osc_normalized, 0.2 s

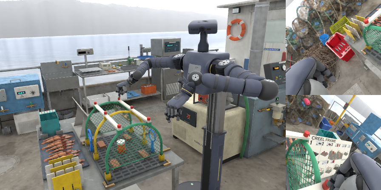R 520 -384 348, 22 -9 -97, 71 -66 22, 0, tips 21 43 81, 18 45 123, 6 44 75, -10 40 66, -22 39 60. L 495 322 412, 0 -1 -100, -100 8 0, 18, tips 15 -23 124, 15 -71 126, 7 -43 74, -10 -41 66, -22 -39 60. Base. Camera 1036 1106 829, -42 -86 -29, -90 44 -3

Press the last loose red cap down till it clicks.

[0.001, -0.006, 0.136, 0.000, 0.000, 0.000, 1.00, 0.000, 0.000, 0.000, 0.000, 0.000, 0.000, 0.000, 0.000, 0.000, 0.000, 0.000, 0.000, 0.000, 0.000, 0.000, 0.000, 0.000, 0.000, 0.000, 0.000, 0.000, 0.61, 0.000, 0.000, 0.000, 0.000, 0.000, 0.000, 0.000, 0.000, 0.000, 0.000, 0.000, 0.000, 0.000, 0.000, 0.000, 0.000, 0.000, 0.000]
